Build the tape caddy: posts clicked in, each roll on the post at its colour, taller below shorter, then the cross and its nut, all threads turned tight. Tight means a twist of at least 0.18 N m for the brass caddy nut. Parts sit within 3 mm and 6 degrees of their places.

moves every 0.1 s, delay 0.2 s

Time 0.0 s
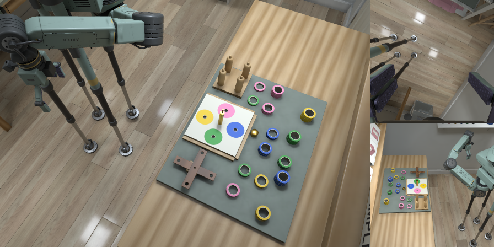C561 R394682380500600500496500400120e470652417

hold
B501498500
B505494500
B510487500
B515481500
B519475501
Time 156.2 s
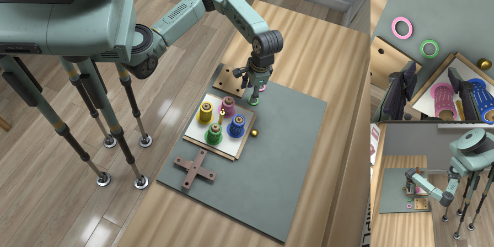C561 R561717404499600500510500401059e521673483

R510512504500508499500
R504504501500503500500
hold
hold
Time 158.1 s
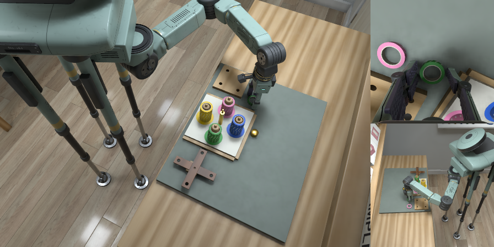C561 R566730406500600500497500400046e523681484

hold
R499493499
R497482498
R492471492500498500500
R483465483500495500500
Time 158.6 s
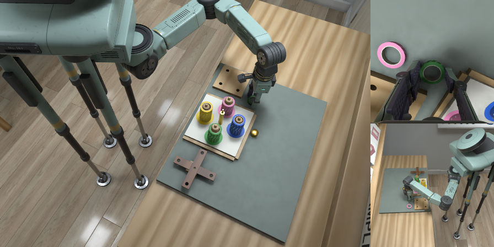C561 R565726405500600500497500400043e523679484

R475463475500494500500
R472462471500494500500
R471463471500493500500
R471465471500493501500
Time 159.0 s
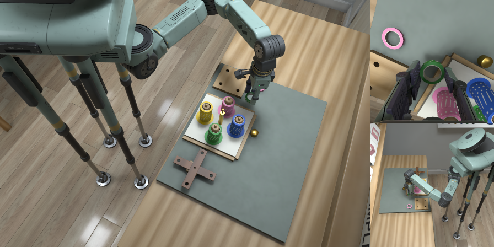C561 R557713397500600500504500400043e524669478

R469470469500493501500
R467479466500492501500
R464488464500491500500
R462494462499491500500e509487471
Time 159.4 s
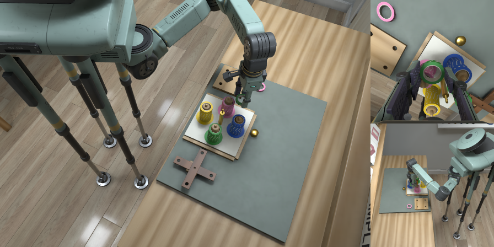C561 R545699385500600501514501401043e526658469

R462500463499491500500e514496469
R466505466499492501500e514500469
R476512475500494501500e515509475
R487519486e514517485
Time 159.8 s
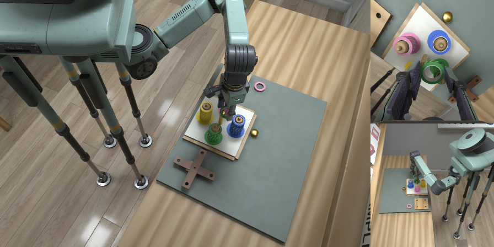C561 R529697369501600500527500404043e530654456

R496518495
R499509500
R500502500499500500500
R500500500
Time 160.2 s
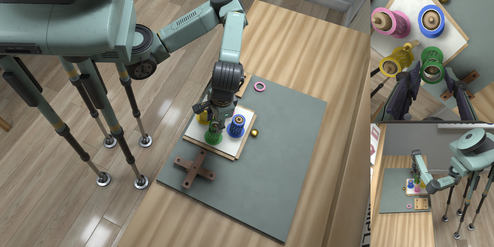C561 R524704364500600501531501405043e534659452

hold
R500503500
R500507500
R501510501
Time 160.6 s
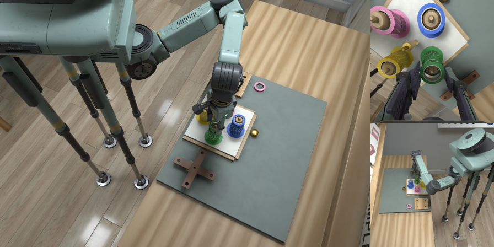C561 R524704364500600500531500405043e534659452

R501510501
R500508500
hold
hold
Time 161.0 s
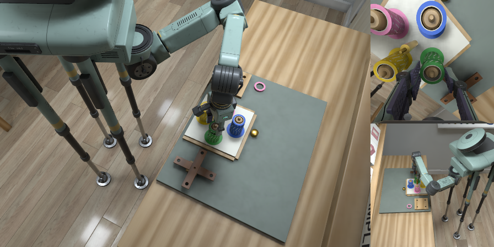C561 R524708364500600500531500405043e535661453

hold
R500500500500500500515
hold
hold
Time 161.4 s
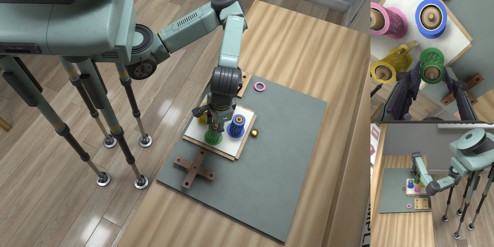C561 R524708364500600500531500405043e535661453

hold
hold
hold
R500492500
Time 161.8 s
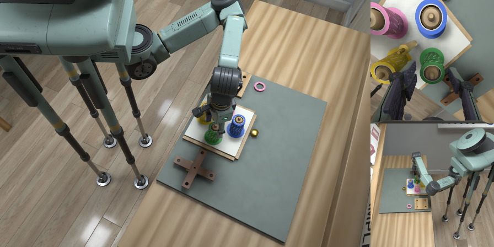C561 R524708364500600500531500405058e535661453

R500479500
R503472503
R507473509500501500500
R516481519500504500500
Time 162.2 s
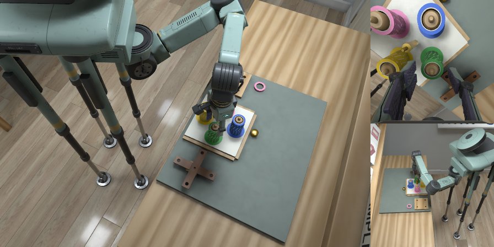C561 R525700365500600500531500405059e534658453

R526492530500507500500
R534500539500508500500
R537504543501509500500e487512537
R537508543501509500500e483506535
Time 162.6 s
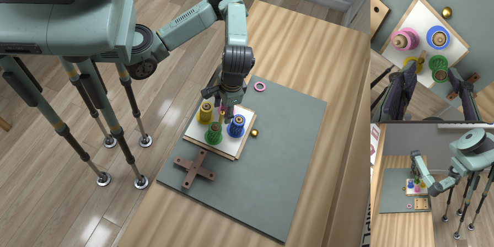C561 R534696376500600499523499403059e531663462

R535513542501509499500e480503534
R535520541500509499500e480505531
R534524538500508500500e484510526
R533527538500508500500e484507523
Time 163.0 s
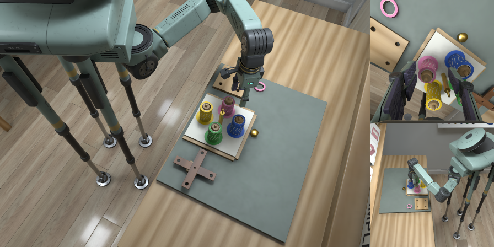C561 R549702394500600500509500400058e523665477

R532527538501508499500e485508521
R532526538501508499500e489515518
R533528539500508499500
R530526535500507499500
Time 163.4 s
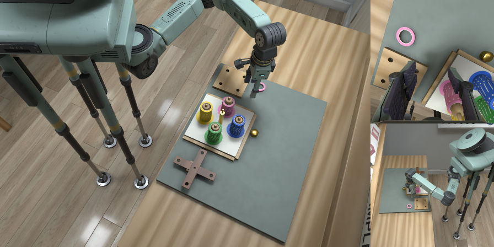C561 R565715412499600500496500400058e518670486

R525521528500506499500
R516513518501504499500
R507507508501502500500
hold
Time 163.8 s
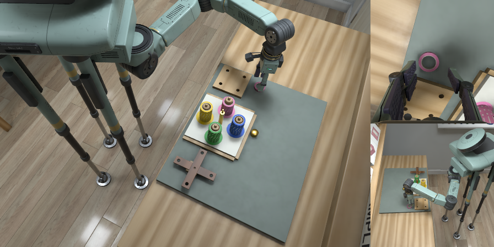C561 R574723423500600500488500401059e516678490

hold
hold
hold
hold
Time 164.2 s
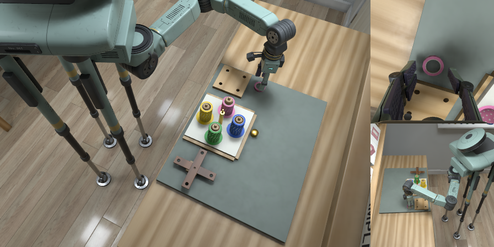C561 R574723423500600500488500401059e516678490

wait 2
R500508498
R501516497
R501518498
R500513500
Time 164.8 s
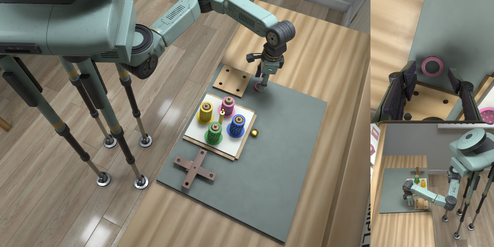C561 R574726422500600500488500401059e517679490

R500506501
R500502500
hold
R500500500
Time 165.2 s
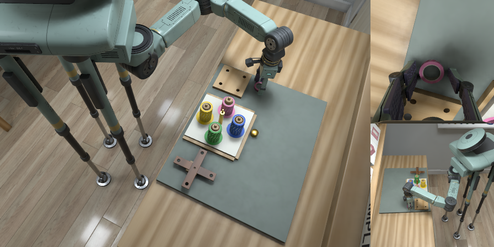C561 R574729422500600500488500401059e517681490

hold
hold
hold
R500500501
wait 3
R500500500500500500481
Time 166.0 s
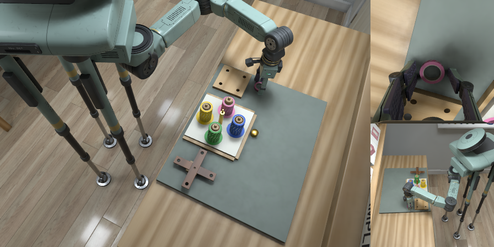C561 R574729422500600500488500401059e516681490

hold
hold
hold
hold
hold
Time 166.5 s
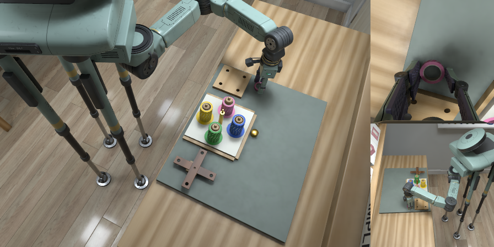C561 R574729422500600500488500401044e516681490

R500493500
R499480499
R493469494
R482465485e494465495
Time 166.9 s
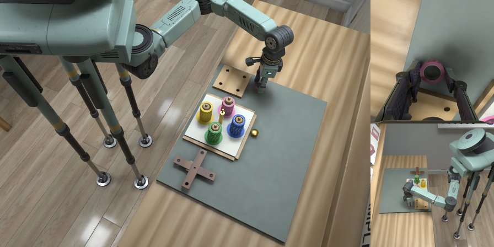C561 R574726422500600500488500401044e516679490

R473465477e492461494
R466466472500500500500
R464469470
R464469470
